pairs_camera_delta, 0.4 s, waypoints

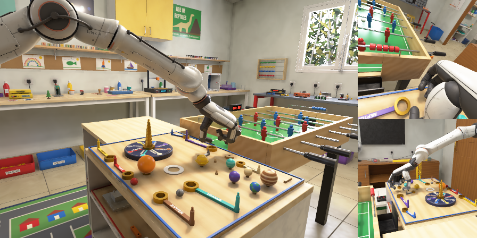R 157 101 865, -3 91 41, 100 3 1, 28, tips 23 32 155, 23 101 156, 9 62 106, -14 57 93, -30 55 85. Base. Camera 1101, 2 -98 -21

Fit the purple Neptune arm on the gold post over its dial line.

position x=-18 y=+5 z=+25 rotation rx=+0.8 ry=-9.2 rz=-2.5 grip=+1 thumb thumb_x=+1 thumb_y=+0 thumb_z=+0 index index_x=+0 index_y=+0 index_z=+0 middle middle_x=+0 middle_y=+0 middle_z=+0 ring ring_x=+0 ring_y=+0 ring_z=+0 little little_x=+0 little_y=+1 little_z=-1 | base forward=+0 left=+0 turn_left=+0.0
